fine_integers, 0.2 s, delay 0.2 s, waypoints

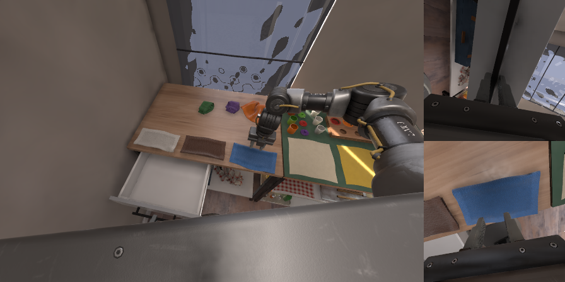R 476 -265 843, 0 0 -100, -37 -93 0, 37. L 230 273 631, 88 -27 -40, 38 -12 92, 16. Base. Head -6 57. Camera 119 -8 1491, 54 -5 -84, -10 -99 0
47647,-26476,84312,-30854,5856,-30,3744,22997,27254,63127,16722,12362,8072,1560,0,0,0,-1003,9995

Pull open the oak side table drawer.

47647,-26476,84312,-30901,5744,-41,3744,22997,27254,62727,16906,12486,8013,3960,37,0,-14,-998,9995
